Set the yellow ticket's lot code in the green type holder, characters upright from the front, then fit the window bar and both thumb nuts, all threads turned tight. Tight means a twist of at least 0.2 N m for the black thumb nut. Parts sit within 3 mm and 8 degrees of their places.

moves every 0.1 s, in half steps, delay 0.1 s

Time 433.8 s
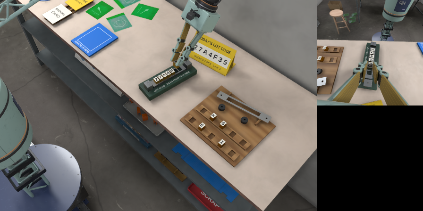C555 R516761491457584468442501581021e467614484

R498508499
R501504498
hold
hold
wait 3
R500504500
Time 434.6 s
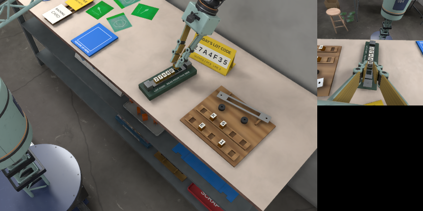C555 R515763491456585470443500582021e468616483

R499508502
R499516502
R500524500
R501530498
R500528500501498498500
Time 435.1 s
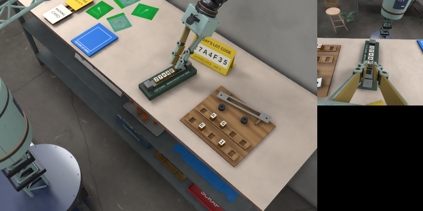C555 R515766491456585470443500582021e469618483

R500518500
R500510500
hold
hold
R500502500500500500513
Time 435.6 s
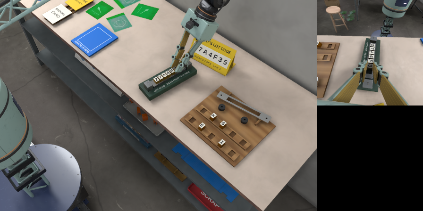C555 R515771491457585469442500582021e470621484

hold
hold
hold
hold
hold
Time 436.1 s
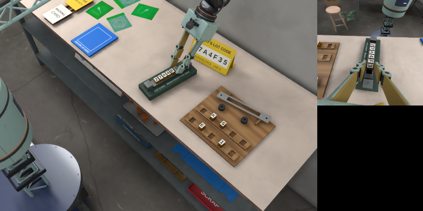C555 R515771491457585469442500582035e470621484

R500498500
R500496500
R500490500
R500480500
R503468497499498497500
R514462480498486495500
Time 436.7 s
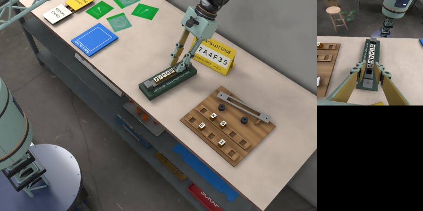C555 R515768491457585469442500581035e469619484

R524464458495470492500
R542476432491448488500
R556486412490430488500
R565494398488420491500
R567498393488416493500
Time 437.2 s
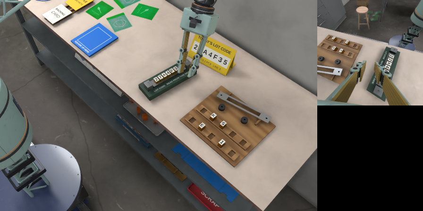C555 R526761474481586452414509549035e464607483

R569498393488416498500
R566498394491418501500
R568500395494420504500
R566502396495422507500
R565512398495426507500
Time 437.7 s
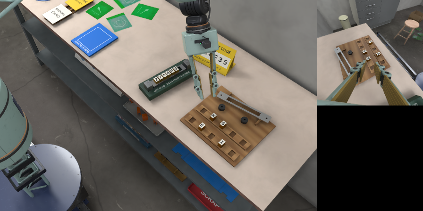C555 R544761445519583447403507476035e462596471

R559524404497432508500
R547536424500446506500
R533540446501462504500
R517538472500480500500
R505530491499492497500
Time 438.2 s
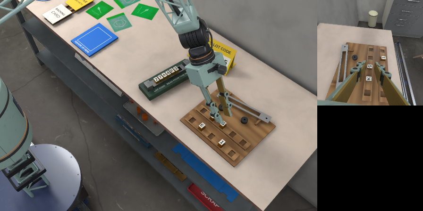C555 R557769425536584460425500433035e466595450

R501518498
R501508498
hold
hold
hold
hold
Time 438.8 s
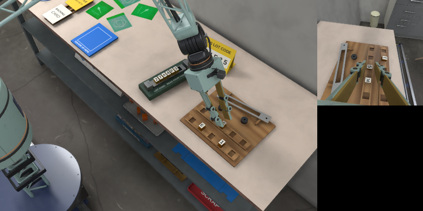C555 R557772424538584460427501432035e468598449

hold
R502504501499500502500
R502508501
R500516500
R498518499
R500516500
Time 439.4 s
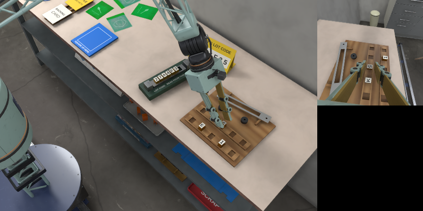C555 R557775424537584460427500432035e469600449

R500510500500500500482
hold
hold
hold
hold
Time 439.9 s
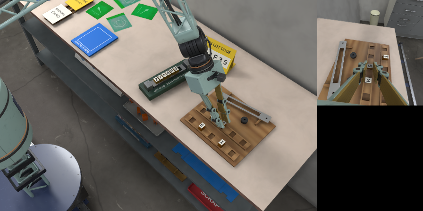C555 R557776424537584460427500432022e470602449

hold
R500498500500500500492
R500494500
R500484500
R499462502500502500504
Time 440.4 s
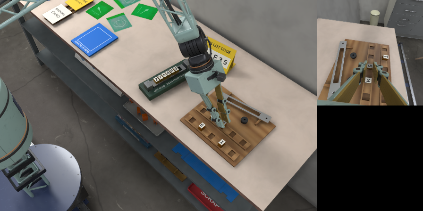C555 R557776424537584460427500432021e470601449

R498442506500504500500
R489430517501512498500
R481430535499524496500
R468448563496540492500
R458470585495554492500
